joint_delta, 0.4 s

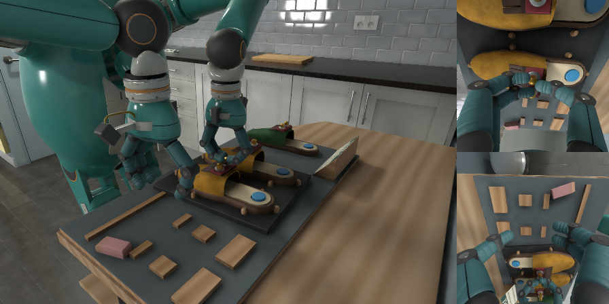R joints 92 69 -83 104 -84 78 53, 463 -233 944, 1 1 -100, -100 -3 -1, 60, tips 0 -39 138, 12 38 139, -12 38 139. L joints 114 25 -107 85 -68 60 76, 444 -34 900, -1 0 -100, 100 4 -1, 3, tips 0 12 129, 12 -11 130, -12 -4 129. Torso joints 478. Base. Camera 778 -489 1192, -53 73 -43, 81 58 0

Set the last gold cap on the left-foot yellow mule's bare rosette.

R500500500500500500500501t500500500i500500500m500500500 L500499500500500500501504t500502500i500497500m500497500 B500500500
